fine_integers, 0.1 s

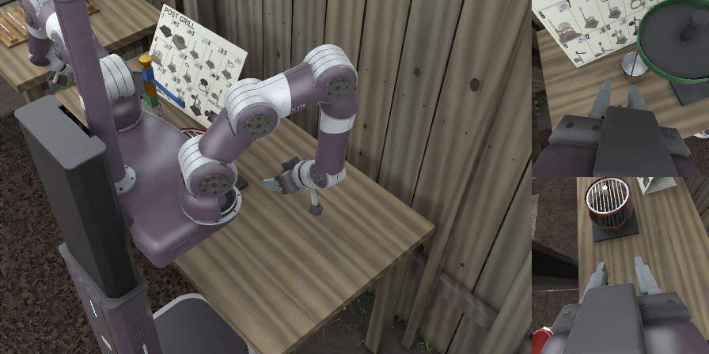R 302 -138 279, 0 73 -68, 100 -1 -1, 50. L 240 619 188, 68 -21 -70, -47 -86 -20, 33. Base. Camera -441 -925 1427, 46 51 -73, 74 -67 0
30170,-13759,27906,-17504,-17258,-7494,4977,23972,61891,18755,27734,-8226,12103,3340,0,0,0

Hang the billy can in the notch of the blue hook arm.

30182,-13776,27892,-17493,-17244,-7498,4977,25445,61080,16852,26444,-8732,11163,3340,0,0,-1
